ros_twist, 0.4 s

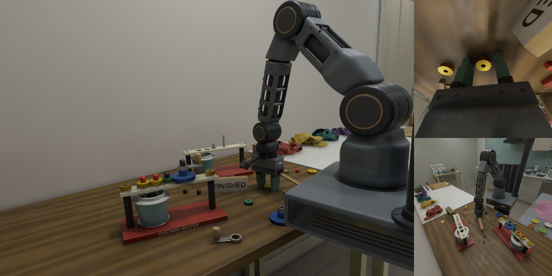R 381 -51 17, 0 0 -100, 100 -2 0, 43. Base. Camera -107 691 365, 71 -68 -19, -70 -71 -6

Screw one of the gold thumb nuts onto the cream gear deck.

twist: {linear: {x: 0.000, y: 0.000, z: 0.000}, angular: {x: 0.00, y: 0.00, z: 0.00}}
gripper: {position: 0.017}
cmd_vel: {linear: {x: 0.000, y: 0.000}, angular: {z: 0.000}}
